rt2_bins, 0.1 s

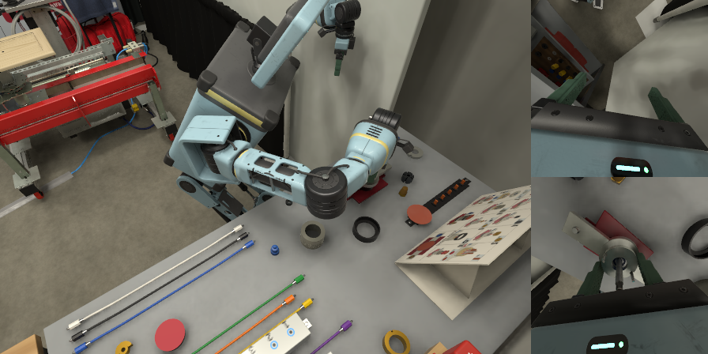R 509 -80 80, 0 0 -100, 19 -98 0, 58. L 338 382 179, 0 0 -100, 0 100 0, 110. Base. Camera 388 -827 884, -20 61 -77, 96 27 -4

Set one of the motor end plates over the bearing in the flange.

0 128 128 128 128 128 128 143 128 128 128 128 128 128 0 128 128 128
